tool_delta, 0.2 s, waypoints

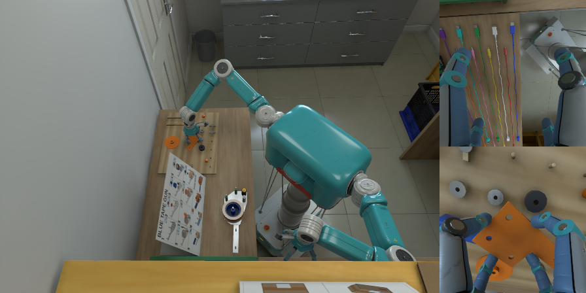R -227 1398 986, 1 100 1, -57 1 -82, 65, tips 0 -43 123, 39 0 123, 0 35 123, -38 0 123. L 239 1171 309, 0 100 0, -66 0 75, 126, tips 0 73 123, 73 0 123, 0 -73 123, -73 0 123. Camera 1476, -4 83 55, 100 5 0

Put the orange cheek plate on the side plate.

R595531490500500528486t500516497i479499494m500482494r521499495 L501500499500500500500
